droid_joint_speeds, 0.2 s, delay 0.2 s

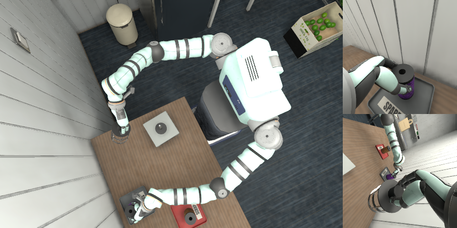R joints 90 40 -38 66 121 -89 -26, 626 -62 291, 38 13 -92, 1 99 14, 26, tips 13 17 104, 18 57 105, 4 56 105. L joints 72 40 -48 51 49 -66 121, 766 298 76, 50 -30 -81, -52 -85 0, 51, tips 14 -12 105, 17 -77 107, 3 -72 105. Torso joints 250. Camera 474 140 1154, -7 -19 -98, -92 40 -1

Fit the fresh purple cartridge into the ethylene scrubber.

[0.03, 0.01, 0.00, 0.01, 0.01, -0.02, 0.03, 0.86, 0.000, 0.000, 0.000, 0.000, 0.000, 0.000, 0.000, 0.000, 0.000, 0.14, 0.28, 0.01, 0.52, 0.39, -0.48, 0.13, 0.56, -0.005, -0.002, 0.000, 0.000, 0.000, 0.000, 0.000, 0.000, 0.000, -0.010]
